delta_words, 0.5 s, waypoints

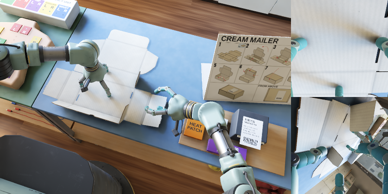R 46 823 333, -71 58 39, -51 -82 28, 66, tips 0 -33 145, 39 22 146, -39 23 146. L -200 906 462, 2 100 0, -98 2 -18, 131, tips 0 76 145, 62 -34 147, -63 -37 146. Base. Camera 921, 1 92 40, 100 -1 0

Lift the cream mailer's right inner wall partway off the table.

R right 25 down 38 near 3 tipnear 6 tipright 11 open 8t500489502i500500500m500500500 L left 2 down 17 near 4 tipleft 1 close 15t500489503i492499502m509502503 B500500500
